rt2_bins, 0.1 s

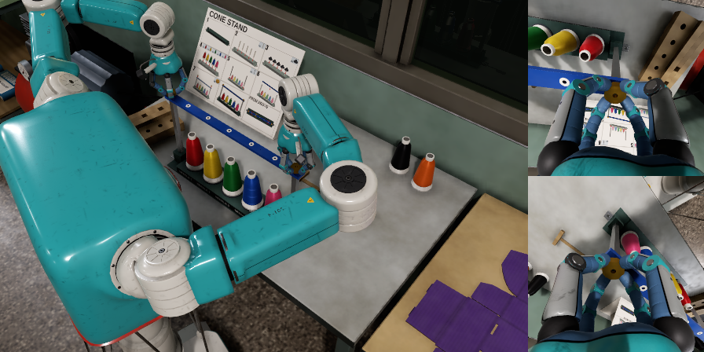R 444 -51 271, 0 -1 -100, -25 97 0, 20, tips 0 -19 123, 15 0 121, 0 15 122, -19 0 122. L 328 378 271, 0 0 -100, -93 36 -1, 20, tips 0 15 122, 17 0 123, 0 -18 122, -16 0 123. Base. Camera -66 -719 1116, 37 58 -72, 84 -54 -1

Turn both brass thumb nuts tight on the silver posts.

0 128 128 128 128 128 137 221 128 122 130 135 128 131 129 134 130 119 128 131 128 128 128 128 128 137 240 128 132 130 135 128 130 128 122 130 122 128 130 128 128 128
